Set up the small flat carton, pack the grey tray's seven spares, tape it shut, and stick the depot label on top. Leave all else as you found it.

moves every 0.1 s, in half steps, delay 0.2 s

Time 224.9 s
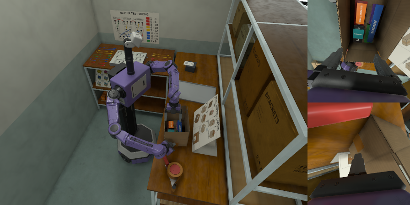C546 R534795430554561558442477578000e430756435 L533759459501597477599496484094e533708556

R474416491488478502500 L524492504487546479500e533506530
R476416496488478503500 L524492504487546479500
R478416501488478503500 L524492506487546479500
R481416514486478503500e510466502 L524490506487546479500
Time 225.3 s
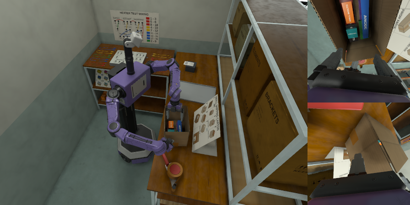C546 R530783429547565560434482572000e430749435 L537757460505595470591483462094e537707560

R483418523487478501500 L524490506487544479500
R488424538485478500500 L522490505488544482500
R492432549484478502500 L522492505488544482500
R499444563484478502500 L522492505488546482500
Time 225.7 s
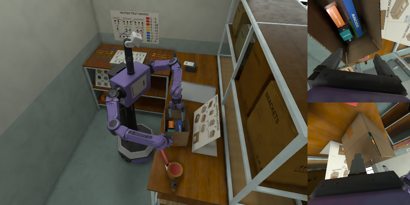C546 R527770430539570560426486565000e431744434 L540756460507592462576471443094e542708565

R504458571484480502500 L522492505487546479500
R509472580486480503500 L524490506487546479500e532524531
R510482583486482503500 L521492507487546479500e532528531
R514492584486482503500 L520490504486544481500
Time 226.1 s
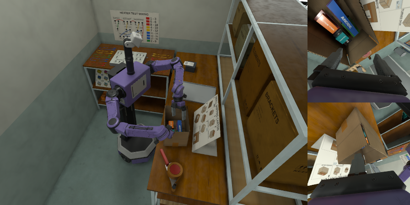C546 R526760438532575558419491558000e432739435 L544755461506589455557460428094e547710570

R514502584484482502500 L522492505486544481500
R515510585484482502500e524500506 L522492505487544479500
R514514584482484501500 L519492506487546479500
R511510581482482501500 L519492506487546479500
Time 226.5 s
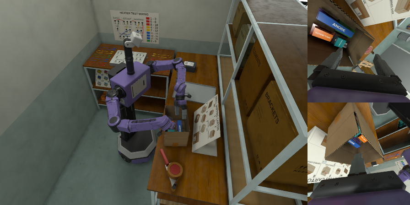C546 R528758451526580554414494550000e434737435 L547753462503585447533449421094e551714574

R506506572480482502500 L519492506486544481500
R503496558482484501500 L515492505489536484500
R500490541486490503500 L514494504492526488500
R498490525 L506496502494516493500
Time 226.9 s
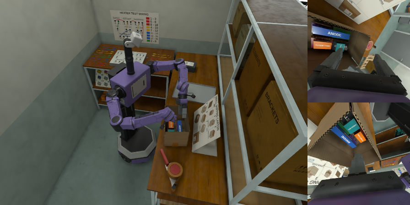C546 R530760464520585548409498542000e438736436 L550752463499581441507442419094e555718578

hold
L500500500
hold
hold
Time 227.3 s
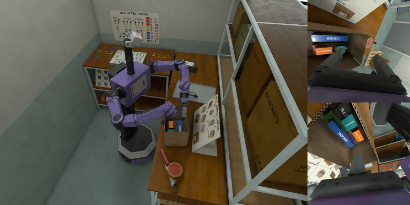C546 R530759469517588544408499538000e440734437 L551751463496579439495439421094e556721580

hold
R492526503500498500500 L510528502e507520499
R481552505 L523554503
R469570506 L534570502
R459566504e456540485 L544566499
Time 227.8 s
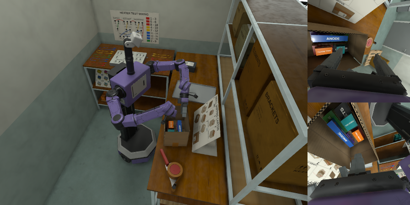C546 R530759469517588544407499538000e440734437 L552752463496579438494438421094e557721580

R446546505 L555546498500498500500
R434528506 L564530497
R434512506 L563514497
R446506505 L551504498
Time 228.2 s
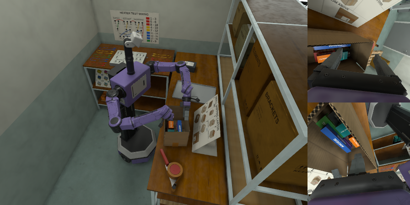C546 R524769470517588544407499537000e434739435 L558762463496579439495438421094e558727581

R487500501 L515498500
R527492499 L480490502e500496504
R549476497 L455474504
R552460496 L450458505
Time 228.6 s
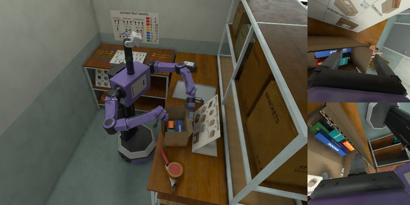C546 R516771471518588544407500538000e425740434 L565764463495579439496439421094e558729580

R540440498 L459442504
R528430495 L472430505
R521426483504508495500e513476506 L482430521
R516432463510518491500 L492438544498502499500
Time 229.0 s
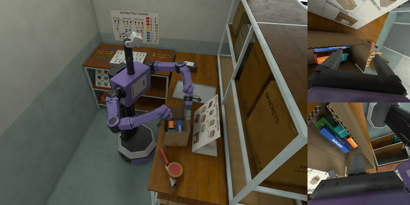C546 R523766470517588544407499537000e433737435 L559759463496579439495438421094e558726581

R516454428516524489500 L496456575496500500500e518490573
R517476396516528489500 L496476599
R519500375516528489500 L493496612496500500500
R521518367513526490500 L489512620
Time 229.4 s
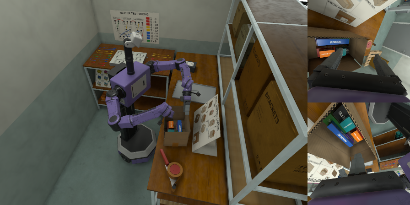C546 R526756465523586546410500543000e434734435 L557749469496578438495438422094e558721585

R524538369513526490500 L486524618497502501500
R528554375514528489500e505538498 L480536616497502503500
R540574393516530487500 L478554602495502502500
R546586413516532487500 L476568586493500501500
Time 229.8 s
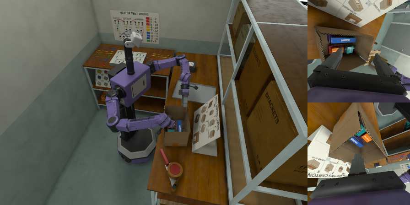C546 R529757446533581549417501555000e432737435 L556749486497577436495436424094e561722604

R545578437516530489500 L479564563
R536560452512524492500 L484552547495500502500e495538557
R522536470507516494500 L492530529e496524533
L495514517
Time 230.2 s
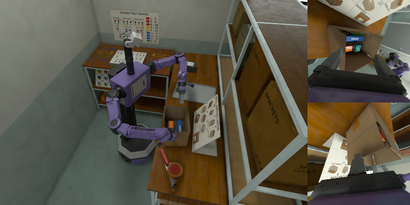C546 R536768431546574550427500568000e434743435 L552758500496574433495433426094e561728620

hold
hold
hold
hold
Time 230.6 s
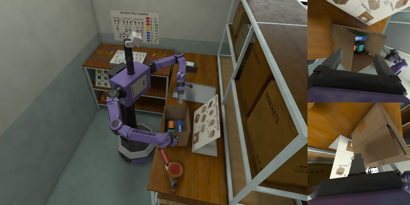C546 R538772427551571549431499573000e435745435 L551761504496573432496432427094e560731625

R502500525500490500500 L500500476
R503498547500480500500 L500500454
R504500561500468500500 L500502439505500498500
R506502557499460502500e542504514 L501506437512500498500
R507508553497456503500 L499512436520500498500
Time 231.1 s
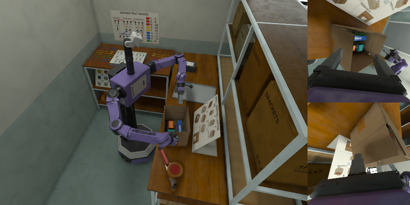C546 R539772430549571550429499570000e435745435 L551761502496573432495432427094e561731622

R508512556494454504500 L497518436529500499500
R507522560492454503500 L495526430536500498500
R508530562491456505500 L495538426541500496500e484474360
R507542560489462504500 L494552423544500495500
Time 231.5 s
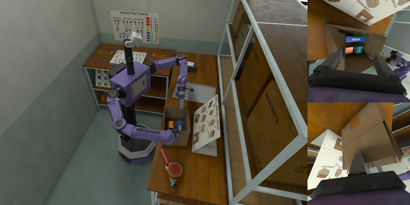C546 R540773439537572559415499553000e442746438 L551763492496579439495439421094e562727609

R507552555489472506500 L494564423545500496500
R506558546487482505500 L495574432545500496500
R506558535487492505500 L493580440545500498500
R504552526487496505500e501520503 L494584454543500497500
